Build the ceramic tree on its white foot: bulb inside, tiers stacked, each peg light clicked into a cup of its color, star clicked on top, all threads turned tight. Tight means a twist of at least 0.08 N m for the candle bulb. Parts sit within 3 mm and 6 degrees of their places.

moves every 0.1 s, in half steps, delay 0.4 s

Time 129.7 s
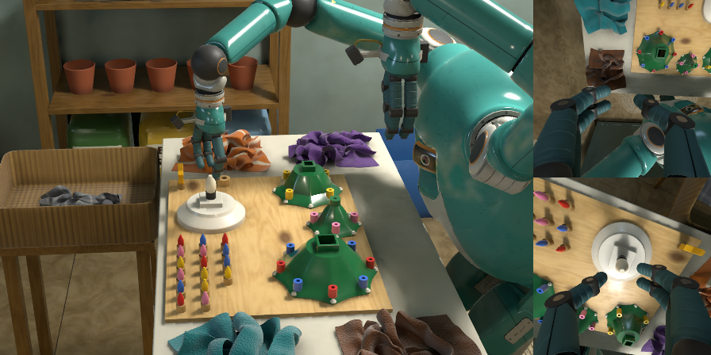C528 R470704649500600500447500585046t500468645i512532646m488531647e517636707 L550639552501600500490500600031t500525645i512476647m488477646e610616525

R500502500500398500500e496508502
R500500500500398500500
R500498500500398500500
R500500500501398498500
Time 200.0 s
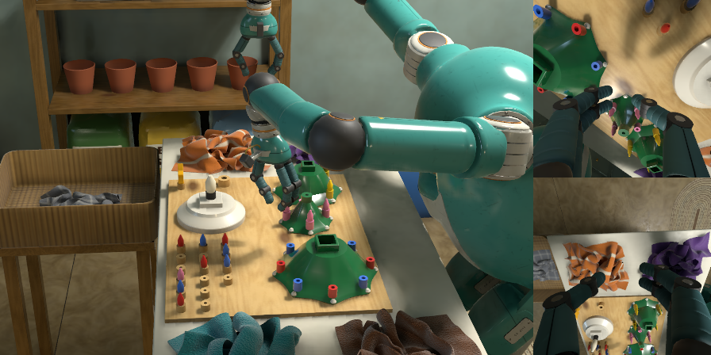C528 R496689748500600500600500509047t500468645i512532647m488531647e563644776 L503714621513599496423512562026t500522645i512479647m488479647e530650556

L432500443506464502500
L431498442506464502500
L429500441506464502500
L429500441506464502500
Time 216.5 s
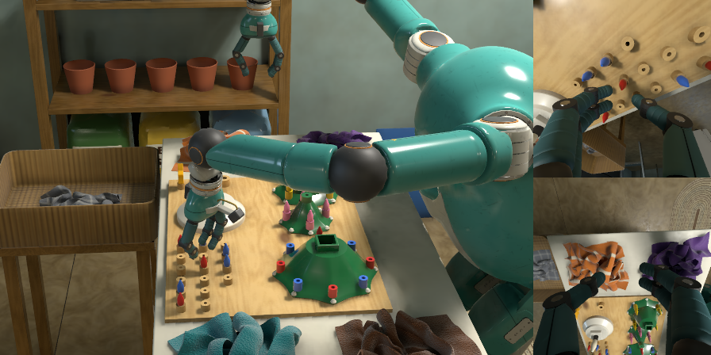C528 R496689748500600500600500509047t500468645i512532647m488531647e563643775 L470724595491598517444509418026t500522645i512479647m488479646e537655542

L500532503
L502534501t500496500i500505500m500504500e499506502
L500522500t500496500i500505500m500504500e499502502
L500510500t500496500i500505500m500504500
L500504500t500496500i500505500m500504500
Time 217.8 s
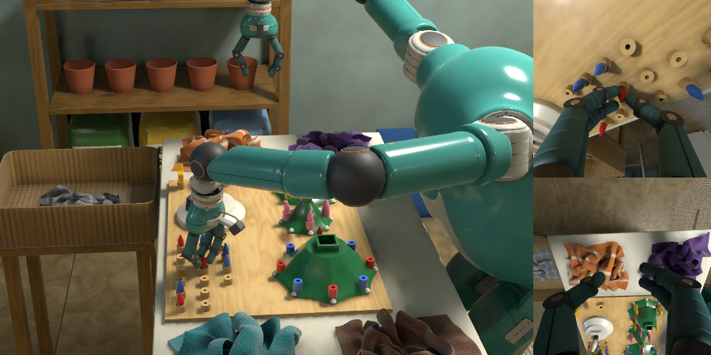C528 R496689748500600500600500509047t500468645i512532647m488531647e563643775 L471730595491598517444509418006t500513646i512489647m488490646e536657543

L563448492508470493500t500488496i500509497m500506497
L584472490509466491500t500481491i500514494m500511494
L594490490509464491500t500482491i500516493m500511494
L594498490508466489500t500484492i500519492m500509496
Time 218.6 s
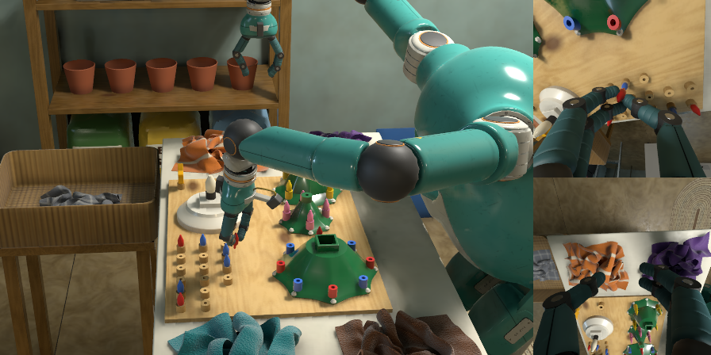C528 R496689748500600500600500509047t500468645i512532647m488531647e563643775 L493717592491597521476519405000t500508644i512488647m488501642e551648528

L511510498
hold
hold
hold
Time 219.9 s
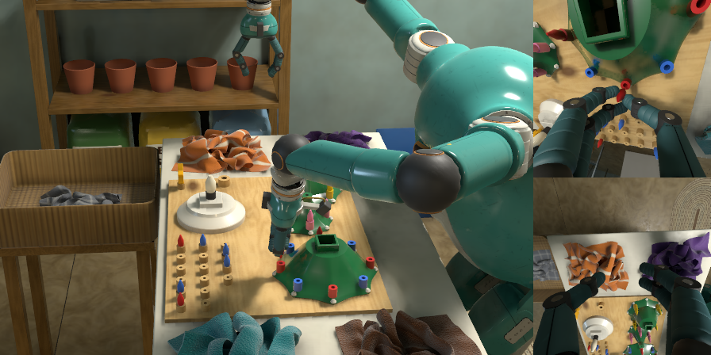C528 R496689748500600500600500509047t500468645i512532647m488531647e563643775 L508723591492597525490524403000t500509644i512488647m488501643e560648521

L500526500
L501530498
L501526498
Lt500485492i500517493
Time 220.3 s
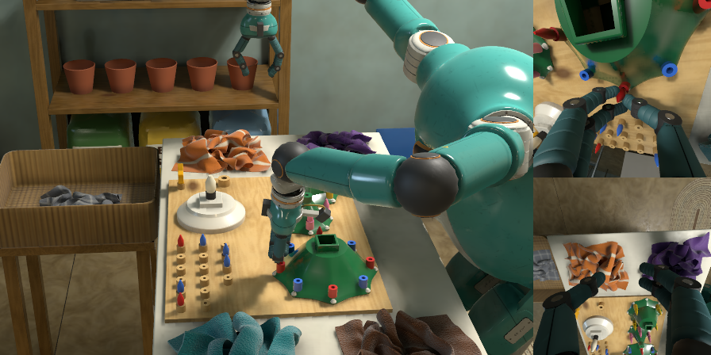C528 R496689748500600500600500509047t500468645i512532647m488531647e563643775 L508726591492597525490524403000t500509644i512489647m488502643e559649521

hold
L501520498
Lt500489495i500514495m500505498
L500514500t500497499i500505498m500502499
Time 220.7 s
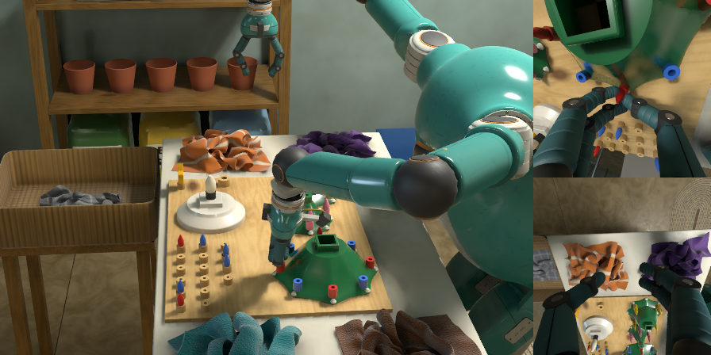C528 R496689748500600500600500509047t500468645i512532647m488531647e563643775 L508727591492596525490524404000t500508643i512488646m488501643e559650521

L499508502t500501501i500501500m500499500
L499502502t500503501i500499500m500498500
L499494502t500503500i500498500m500497500
L500482500t500504500i500496500m500496500
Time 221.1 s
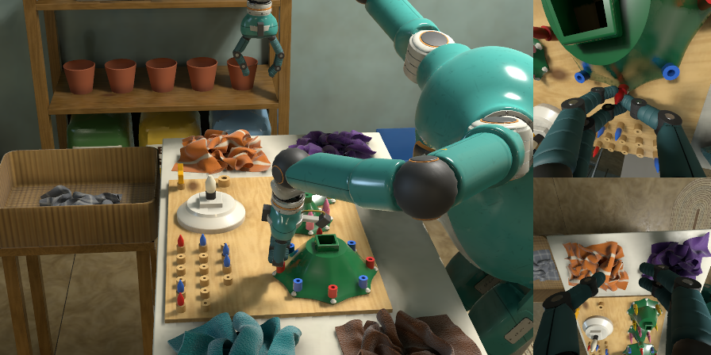C528 R496689748500600500600500509047t500468645i512532647m488531647e563643775 L508728591492596525490524404000t500507642i512487647m488501643e559650521

L498472503t500512501i500491499m500485502
L484460508499506502500t500512502i500493500m500483503
L467454518496514505500t500508502i500496500m500485503
L448466531492524507500t500503501m500491502
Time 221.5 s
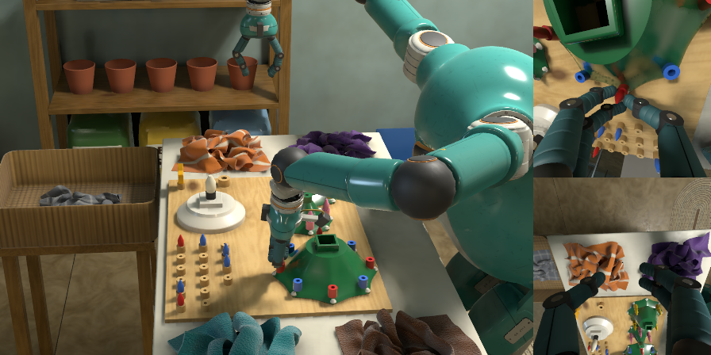C528 R496689748500600500600500509047t500468645i512532647m488531647e563643776 L508727591492597525490524403002t500511643i512484647m488498643e559650521

L435484539491530509500i500501500m500495501e441496551
L428496541490534510500t500501500e439498557
L429504540489534509500
L433514538489530509500
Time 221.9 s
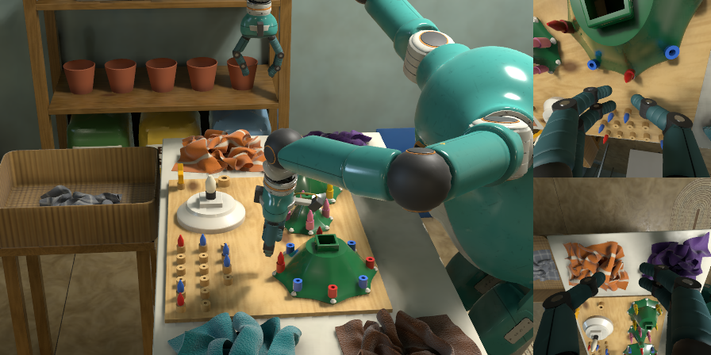C528 R496689748500600500600500509047t500468645i512532647m488531647e563643775 L499718596492597522477520405024t500521645i512478647m488481646e554648525

L441524534491526509500m500499500
L463528520496518505500
L484526508
L496516502499500502500
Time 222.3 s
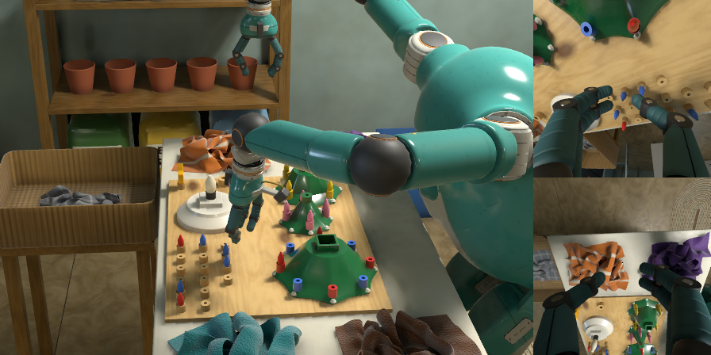C528 R496689748500600500600500509047t500468645i512532647m488531647e563644775 L484720604490598517454511412026t500522645i512479647m488480646e541649538

hold
L500500500
hold
hold
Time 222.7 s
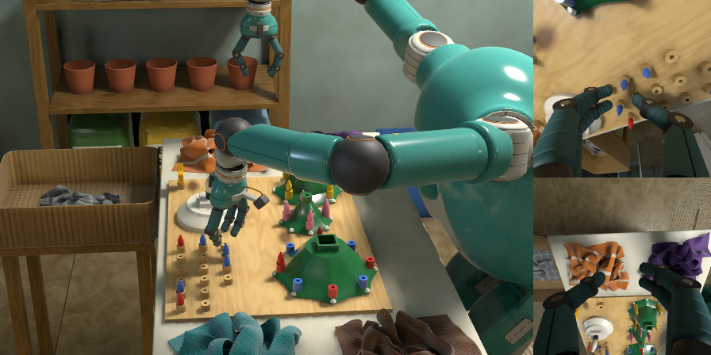C528 R496689748500600500600500509047t500468645i512532647m488531647e563644775 L481724606490598516449509415026t500522645i512479647m488479646e537652543

L501516498t500496500i500505500m500505500
L501532498
L500532500t500496500i500505500
L497522500t500496500i500505500m500505500
L500512500t500496500i500505500m500505500
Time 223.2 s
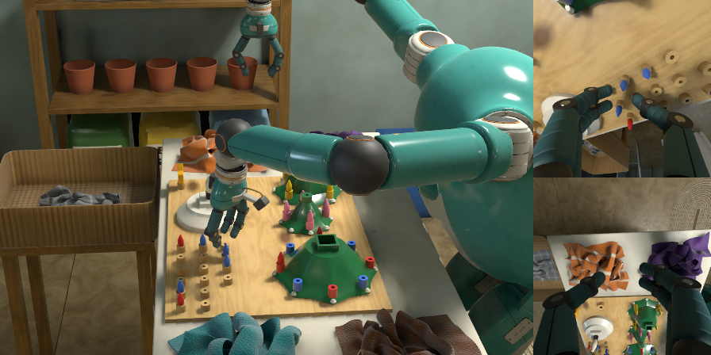C528 R496689748500600500600500509047t500468645i512532647m488531647e563643775 L481724606489598516449509414026t500522645i512479647m488479646e537653542

Lt500496500i500505500m500505500
Lt500496500i500505500m500505500
Lt500496500i500505500m500505500
Lt500496500i500505500m500505500
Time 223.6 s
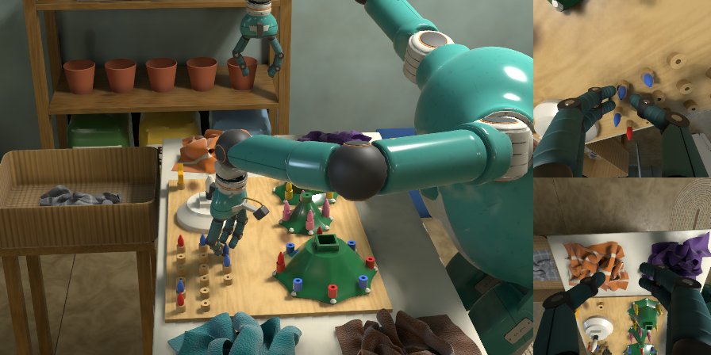C528 R496689748500600500600500509047t500468645i512532647m488531647e563644775 L481731606490598516449509414014t500517645i512486647m488486647e536655543

L500498500t500501500i500500499m500505500
L500490500t500499500i500502499m500502500
L500476500500502500500t500492497i500508497m500504498
L509456501501506498500t500484493i500513495m500509495
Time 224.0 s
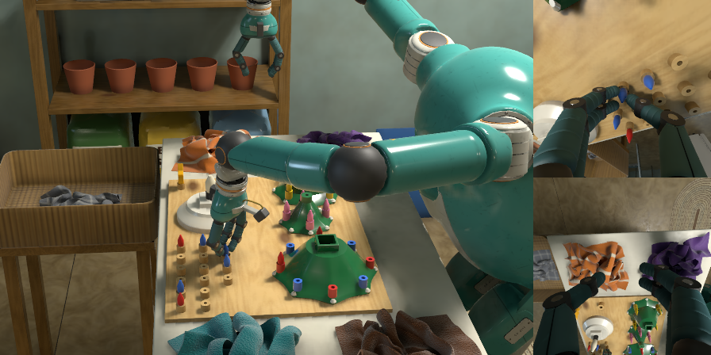C528 R496689748500600500600500509047t500468645i512532647m488531647e563644775 L481731606490598516449509414006t500513645i512489647m488490647e536655543

L525444503502508494500t500480490i500517492m500513493
L552450503503512490500i500518492
L575466505504518488500t500485492i500520491e524480473
L590484506507520488500i500521491e527486470
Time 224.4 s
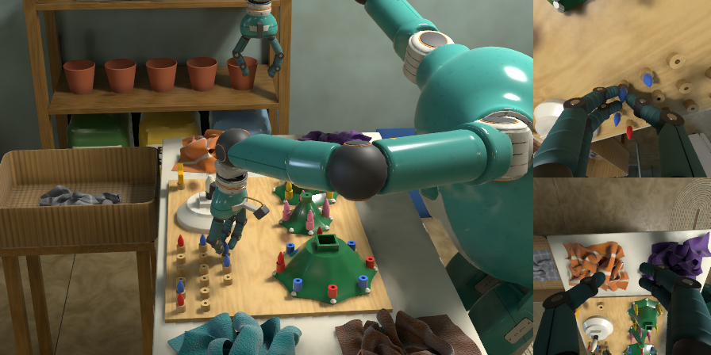C528 R495689748500600500600500509047t500468645i512532647m488531647e563644775 L481725606490598517447509415001t500511645i512489647m488496645e537653542

L591496507507518488500i500521490e528492468
L587502506507516488500e526496472
L575502505505512489500
L549506504504508495500
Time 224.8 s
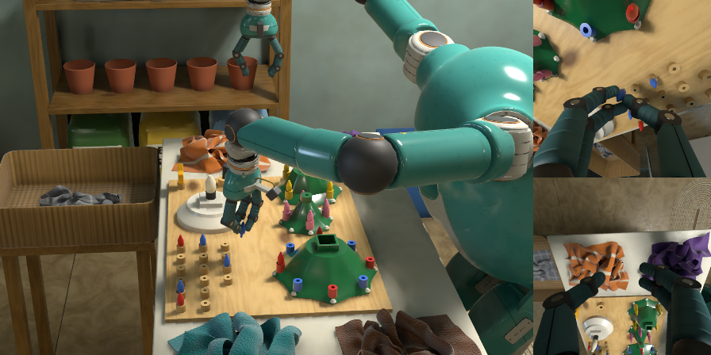C528 R496689748500600500600500509047t500468645i512532647m488531647e563643775 L494718607498598519440515421000t500508644i512488647m488501642e542648537

L523512502
hold
L500504500
hold
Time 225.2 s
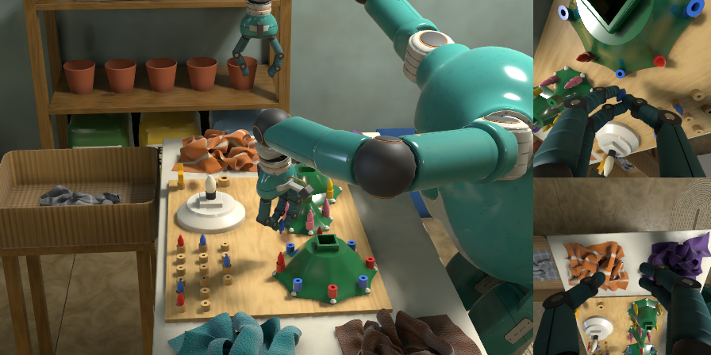C528 R496689748500600500600500509047t500468645i512532647m488531647e563643775 L511718608508597523434523428000t500508644i512489647m488501642e547648532

hold
L500500500
hold
hold
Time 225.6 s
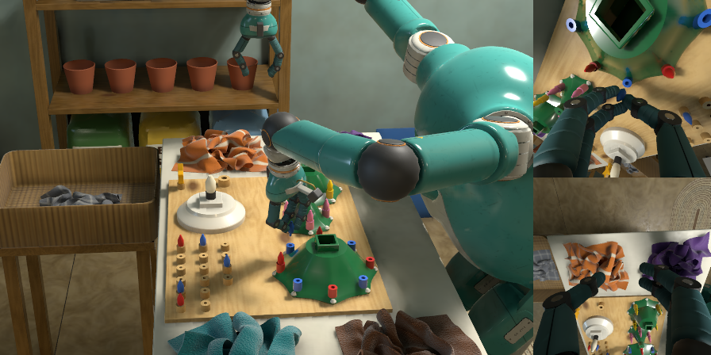C528 R496689748500600500600500509047t500468645i512532647m488531647e563643775 L513719608508597524433523429000t500508644i512489647m488501642e547649532

L498508499501500496500
L498518496500500493500
L500522497t500486493i500522489
L500520500501500498500
L500518500
L498516499
L497516500
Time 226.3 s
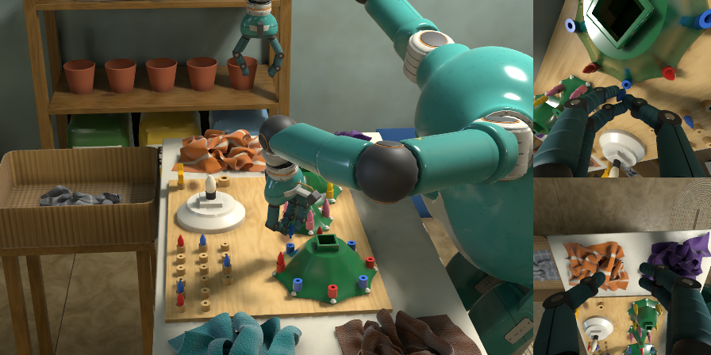C528 R496689748500600500600500509047t500468645i512532647m488531647e563643775 L513722608511596524434525429000t500508644i512489647m488501642e546650532

L500520500
L500524500
L500528500
L501522498t500487494
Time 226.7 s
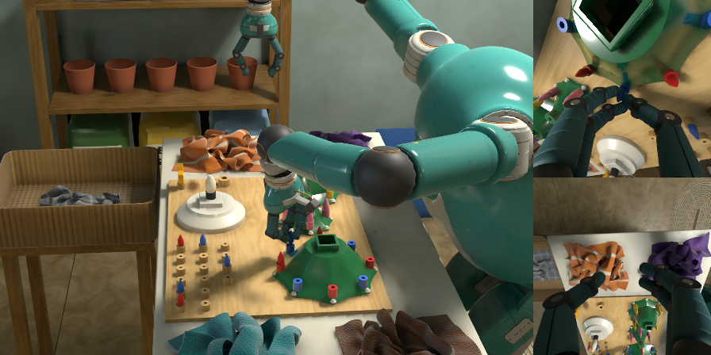C528 R496689748500600500600500509047t500468645i512532647m488531647e563643775 L513725608512596524434526429000t500508644i512489647m488501642e545652532

L501520498t500485492i500520492
hold
hold
L500514500t500490495i500516494m500504498
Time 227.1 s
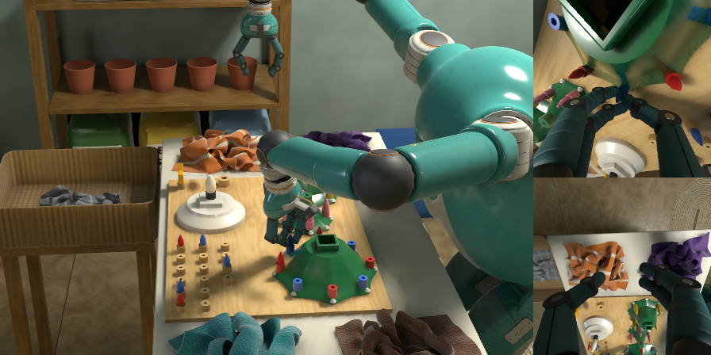C528 R496689748500600500600500509047t500468645i512532647m488531647e563643775 L512728608511596525434526429000t500507643i512488647m488501642e545653532

L500508500t500497499i500506498m500502499
L500504500t500501500i500500499m500499500
L500498500t500503500i500499500m500498500
L502488501t500503500i500498500m500497500
L500476500t500504500i500497500m500496500
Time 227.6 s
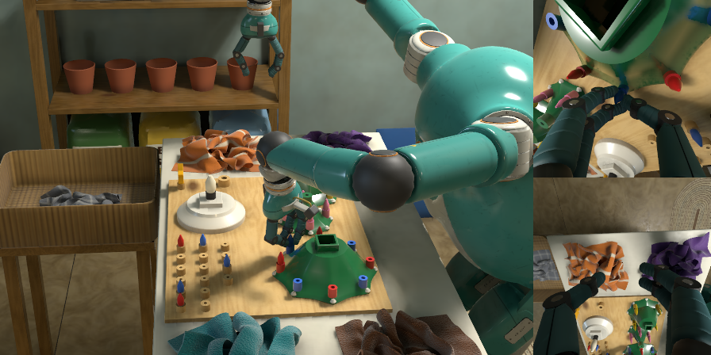C528 R496689748500600500600500509047t500468645i512532647m488531647e563643775 L512728608512596525434526429000t500506642i512487647m488500643e545653532

L488460496500506503500t500511501i500492499m500485502
L474454491499512504500t500511502i500494499m500484503
L456464483499520509500t500509502m500485503
L442482478499528512500t500504502i500499500m500491502
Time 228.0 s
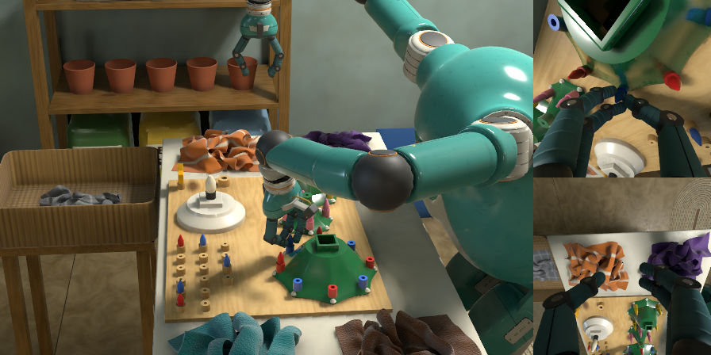C528 R495689748500600500600500509047t500468645i512532647m488531647e563643775 L512725608512596524434526429002t500510643i512484647m488498643e545652532

L436496476499532512500
L436500476501532513500t500501501m500497501e485502517
L438502477499532514500
L438504477498532513500
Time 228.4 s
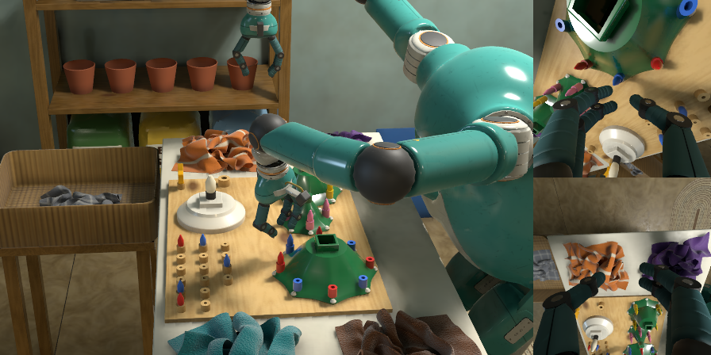C528 R496689748500600500600500509047t500468645i512532647m488531647e563643775 L505718605510597523426522437023t500521644i512479646m488483645e545651533

L441516479496530512500
L448526480497524510500
L467528488500514507500
L486524495499506504500
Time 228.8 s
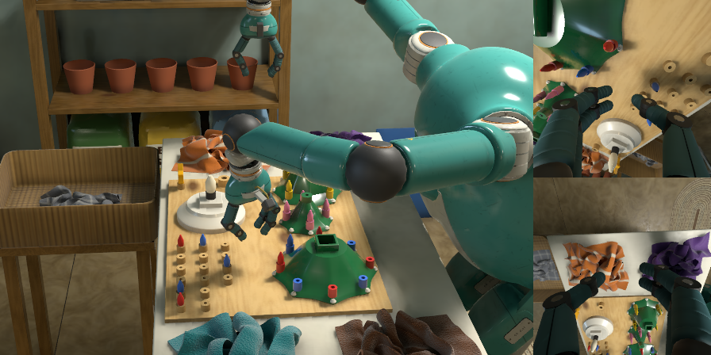C528 R496689748500600500600500509047t500468645i512532647m488531647e563644775 L490718599506598520410514459026t500522646i512479647m488479646e541652537

L498514499
hold
hold
hold
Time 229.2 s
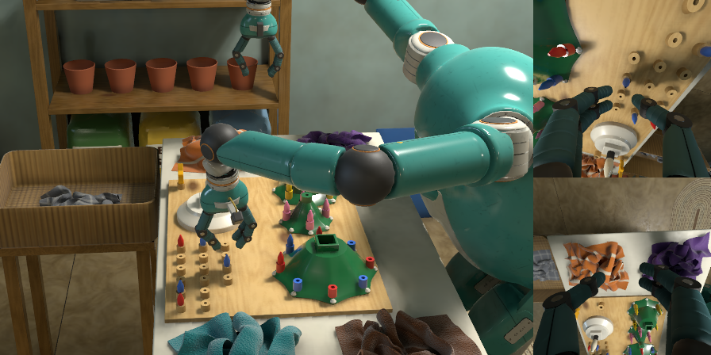C528 R495689748500600500600500509047t500468645i512532647m488531647e563644775 L482723597503598519405509470026t500522646i512479647m488479646e539656539

hold
L500516500t500495500i500505500m500505500
L500532500
L500532500t500495500i500505500
L500522500t500495500i500505500m500505500
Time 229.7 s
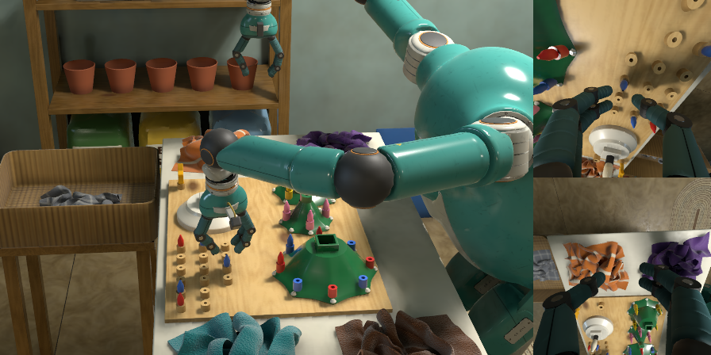C528 R496689748500600500600500509047t500468645i512532647m488531647e563644775 L482724597503598519405508471026t500522646i512479647m488479646e539656539

L500512500t500495500i500505500m500505500
Lt500495500i500505500m500505500
Lt500495500i500505500m500505500
Lt500495500i500505500m500505500
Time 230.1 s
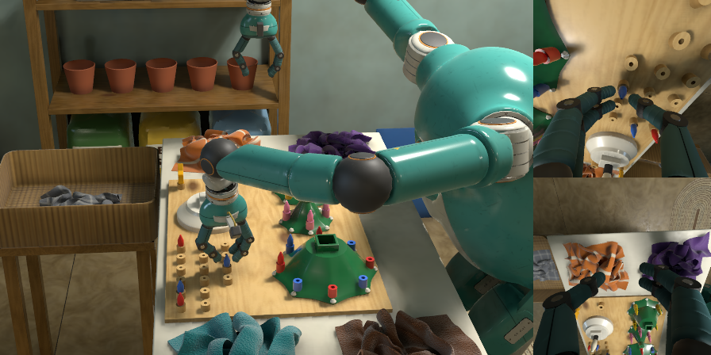C528 R496689748500600500600500509047t500468645i512532647m488531647e563644775 L482730597503598519405508471014t500516646i512485647m488485647e538659539

Lt500500499i500501500m500505500
L500498500t500501499i500500499m500505500
L500488500t500497499i500503499m500501500
L502474501t500489496i500509497m500505497
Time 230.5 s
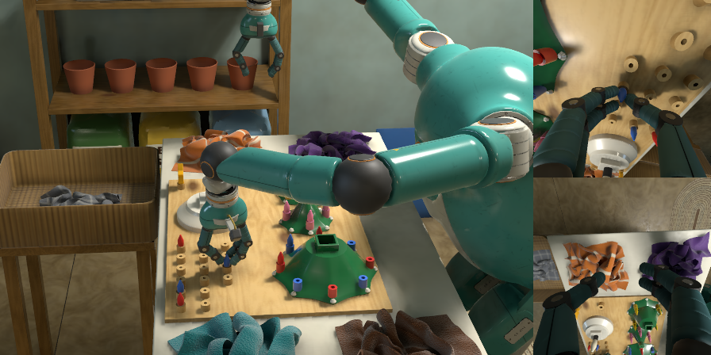C528 R496689748500600500600500509047t500468645i512532647m488531647e563644775 L482731597503598519405508471006t500512646i512488647m488490647e538659539

L506452502498508499500t500482493i500514495m500509495
L516434505497518498500t500479490i500518492m500513493
L539434511494526498500t500482491i500520491m500510495
L561448518492532497500i500521490
